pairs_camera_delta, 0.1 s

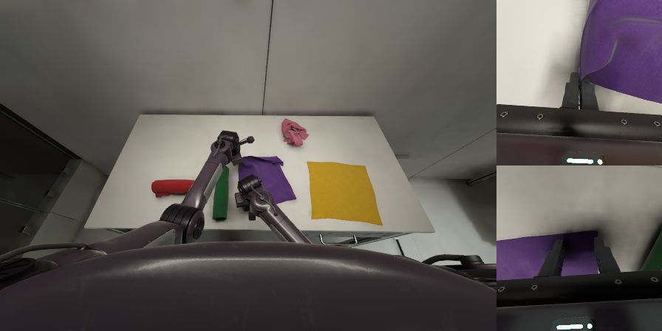R 5 180 764, 0 52 85, -98 17 -10, 40. L -49 -27 870, 13 36 92, 28 88 -38, 2. Base. Head 0 58. Camera 1642, 0 -53 -85

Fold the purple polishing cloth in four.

R: position x=+0 y=+1 z=+1 | L: position x=+0 y=+0 z=+0 rotation rx=-0.1 ry=+0.0 rz=-0.1 grip=-2 | base forward=+0 left=+0 turn_left=+0.0 | head pan=+0.0 tilt=-0.1
